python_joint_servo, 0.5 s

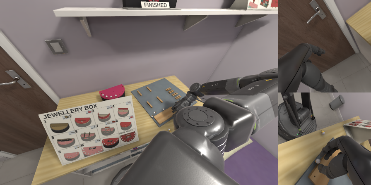R joints 67 119 -113 102 -41 56 34, 104 -525 50, 23 -7 -97, 1 100 -7, 18, tips 14 31 124, 24 63 126, 6 63 125, -10 40 66, -22 40 59. L joints 86 40 -57 45 82 -74 -27, 656 376 282, -1 0 -100, -89 45 1, 96, tips 15 13 123, 23 -104 125, 6 -106 126, -10 -40 66, -21 -39 59. Torso joints 312. Base. Head -47 43. Camera 59 -62 627, 48 -53 -70, -73 -68 2
right.servo_j([1.178, 2.085, -1.974, 1.777, -0.718, 0.976, 0.600])
right.gripper.move(0.018)
right.move_thumb(0.014, 0.031, 0.124)
right.move_index(0.024, 0.063, 0.126)
right.move_middle(0.006, 0.063, 0.125)
right.move_ring(-0.010, 0.040, 0.066)
right.move_little(-0.022, 0.040, 0.059)
left.servo_j([1.502, 0.691, -0.999, 0.777, 1.427, -1.296, -0.468])
left.gripper.move(0.096)
left.move_thumb(0.015, 0.013, 0.123)
left.move_index(0.023, -0.104, 0.125)
left.move_middle(0.006, -0.106, 0.126)
left.move_ring(-0.010, -0.040, 0.066)
left.move_little(-0.021, -0.039, 0.059)
torso.move(0.312)
base.move(0.000, 0.000, 0.000)
head.move(-0.826, 0.755)

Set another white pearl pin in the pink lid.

right.servo_j([1.199, 2.042, -2.043, 1.743, -0.694, 0.936, 0.559])
right.gripper.move(0.017)
right.move_index(0.024, 0.064, 0.126)
right.move_little(-0.022, 0.040, 0.060)
left.move_index(0.023, -0.105, 0.125)
